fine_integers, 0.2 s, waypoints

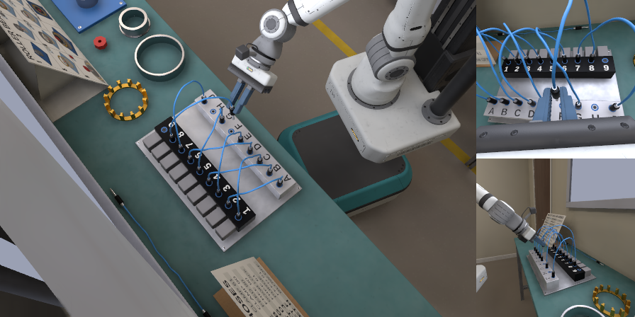R 538 21 172, 63 39 -67, 44 -89 -10, 13. Base. Camera 760 547 1195, -16 -35 -92, -93 37 2
53774,2067,17182,-25919,-5507,-11072,1265,0,0,0

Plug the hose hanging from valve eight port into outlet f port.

53987,2344,11666,-25943,-6954,-11721,0,104,-1,0
